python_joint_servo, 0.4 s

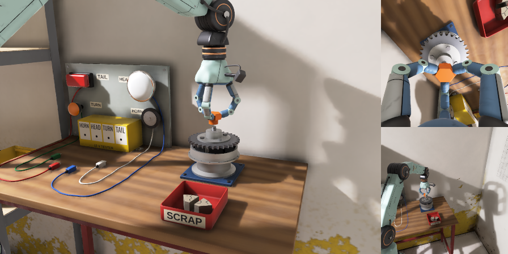R joints 15 30 76 2 64 -156, 541 -143 155, 0 -1 -100, -77 63 0, 30, tips 0 -22 133, 20 13 132, -20 12 132. Torso joints 194. Camera -100 -648 365, 71 65 -28, 67 -74 -1
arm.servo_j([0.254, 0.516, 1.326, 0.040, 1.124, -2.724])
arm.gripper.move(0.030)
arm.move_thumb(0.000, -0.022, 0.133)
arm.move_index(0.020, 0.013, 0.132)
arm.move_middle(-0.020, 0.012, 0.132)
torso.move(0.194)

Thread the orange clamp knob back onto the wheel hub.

arm.servo_j([0.253, 0.533, 1.342, 0.049, 1.087, -2.728])
arm.gripper.move(0.016)
arm.move_thumb(0.000, -0.002, 0.119)
arm.move_index(-0.004, -0.003, 0.112)
arm.move_middle(0.004, -0.002, 0.113)
